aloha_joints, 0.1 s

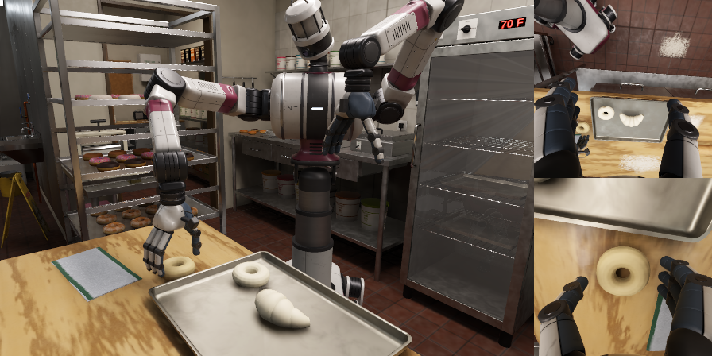R joints 106 39 40 81 -68 -55 62, 568 -338 943, 0 0 -100, 85 -53 0, 104, tips 0 -62 145, 23 60 147, 0 60 146, -23 60 146. L joints 146 15 42 106 142 61 97, 450 90 1199, 0 0 -100, 71 70 0, 126, tips 0 76 145, 23 -74 147, 0 -74 147, -23 -74 147. Torso joints 313. Camera 1336 -10 1350, -96 -13 -24, -13 99 0
[2.545, 0.259, 0.740, 1.844, 2.486, 1.070, 1.697, 1.00, 0.000, 0.076, 0.145, 0.023, -0.074, 0.147, 0.000, -0.074, 0.147, -0.023, -0.074, 0.147, 1.851, 0.686, 0.705, 1.420, -1.190, -0.952, 1.074, 0.82, 0.000, -0.062, 0.145, 0.023, 0.060, 0.147, 0.000, 0.060, 0.146, -0.023, 0.060, 0.146, 0.313]

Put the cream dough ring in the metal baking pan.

[2.545, 0.259, 0.740, 1.844, 2.486, 1.070, 1.697, 1.00, 0.000, 0.076, 0.145, 0.023, -0.074, 0.147, 0.000, -0.074, 0.147, -0.023, -0.074, 0.147, 1.819, 0.674, 0.696, 1.405, -1.192, -0.919, 1.074, 0.82, 0.000, -0.062, 0.145, 0.023, 0.061, 0.146, 0.000, 0.060, 0.146, -0.023, 0.060, 0.146, 0.313]
